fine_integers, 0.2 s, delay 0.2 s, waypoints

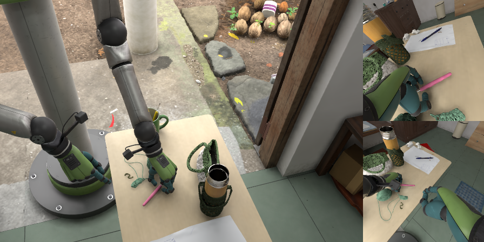R 466 30 150, -35 38 -86, 94 14 -32, 0, tips 33 78 94, 29 110 121, 6 40 64, -10 38 59, -22 37 55. L 537 213 -4, 8 -19 -98, -89 -45 1, 13, tips 18 -27 107, 18 -66 108, 6 -43 74, -10 -40 66, -22 -39 60. Camera 1083 -15 1002, -59 33 -74, 45 89 4
46584,2951,14996,-17646,-19112,-509,0,3300,7829,9440,2882,10994,12148,560,4015,6366,-989,3784,5867,-2195,3716,5507,53692,21341,-429,25622,-15827,2528,1256,1769,-2728,10659,1755,-6622,10762,594,-4345,7443,-1026,-4007,6637,-2177,-3904,5995

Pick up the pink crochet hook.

46587,2935,14994,-17637,-19223,-521,0,3368,7919,9425,2875,10871,12214,558,4017,6357,-988,3722,5952,-2175,3731,5519,53736,21352,-636,25650,-15780,2531,412,1768,-3222,10657,1870,-5814,10772,590,-4356,7398,-1039,-4026,6569,-2097,-3902,5974
